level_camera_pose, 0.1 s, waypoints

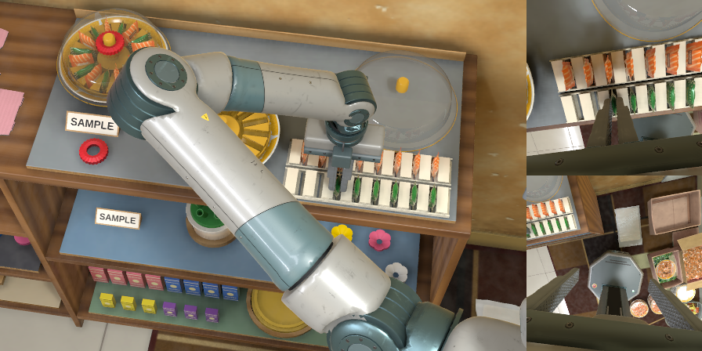R 427 1068 575, 0 100 0, 88 0 -47, 128. L 120 1356 789, 0 100 0, 99 0 -15, 9. Base. Camera 2213, -1 86 51, 100 1 0
R607767394500600500588500453128 L530839447500600500599500485009 B500500500

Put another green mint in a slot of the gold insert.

L530833447500600500599500485007
